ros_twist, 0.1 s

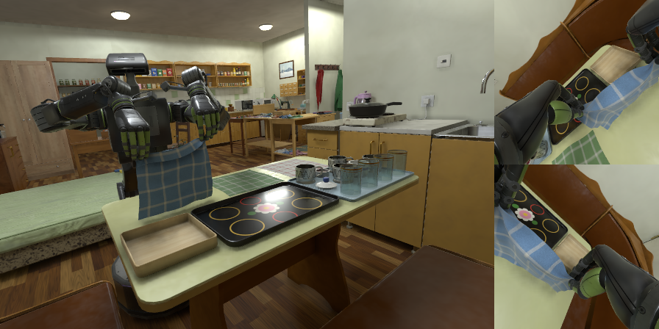R 650 -79 199, 0 -1 -100, 98 20 0, 0, tips 15 32 124, 21 47 124, 5 47 126, -13 47 121, -27 49 109. L 637 114 228, -1 0 -100, -100 8 1, 0, tips 15 -44 125, 23 -53 127, 3 -48 126, -12 -46 122, -28 -49 110. Base. Camera 1454 -180 328, -85 47 -23, 50 86 -7

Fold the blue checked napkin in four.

right_twist: {linear: {x: -0.072, y: -0.002, z: -0.027}, angular: {x: 0.00, y: 0.00, z: 0.00}}
right_gripper: {position: 0.000}
right_thumb: {thumb_x: 0.000, thumb_y: 0.000, thumb_z: 0.000}
right_index: {index_x: 0.000, index_y: 0.000, index_z: 0.000}
right_middle: {middle_x: 0.000, middle_y: 0.000, middle_z: 0.000}
right_ring: {ring_x: 0.000, ring_y: 0.000, ring_z: 0.000}
right_little: {little_x: 0.000, little_y: 0.000, little_z: 0.000}
left_twist: {linear: {x: -0.073, y: -0.002, z: -0.025}, angular: {x: 0.04, y: 0.01, z: 0.00}}
left_gripper: {position: 0.000}
left_thumb: {thumb_x: 0.000, thumb_y: 0.000, thumb_z: 0.000}
left_index: {index_x: 0.000, index_y: 0.000, index_z: 0.000}
left_middle: {middle_x: 0.000, middle_y: 0.000, middle_z: 0.000}
left_ring: {ring_x: 0.000, ring_y: 0.000, ring_z: 0.000}
left_little: {little_x: 0.000, little_y: 0.000, little_z: 0.000}
cmd_vel: {linear: {x: 0.000, y: 0.000}, angular: {z: 0.00}}
